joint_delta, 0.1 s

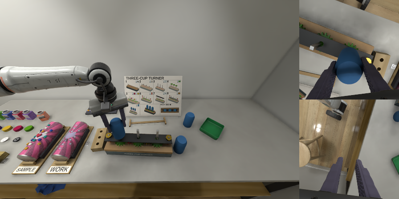R joints 133 84 -95 129 -61 116 -55, 270 -350 329, 0 0 -100, 96 28 0, 30. L joints 104 50 -101 113 -82 86 -81, 417 213 186, 0 0 -100, -60 80 0, 56. Torso joints 391. Base. Head 10 38. Camera 155 14 573, 78 13 -61, 17 -99 0

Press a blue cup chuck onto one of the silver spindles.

R499500500500499499500500 L496500498500497497500490 B500500500 E499500
